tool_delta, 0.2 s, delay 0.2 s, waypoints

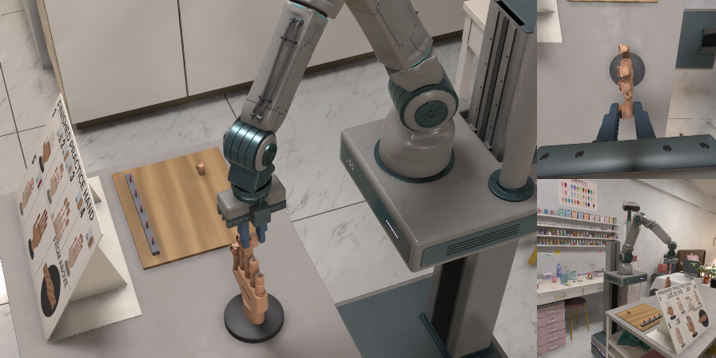R -45 1210 1050, -1 100 -1, 90 1 44, 20. Base. Camera 1470, -1 71 70, 100 1 0

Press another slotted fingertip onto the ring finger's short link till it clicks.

R500500520500500500491 B500500500
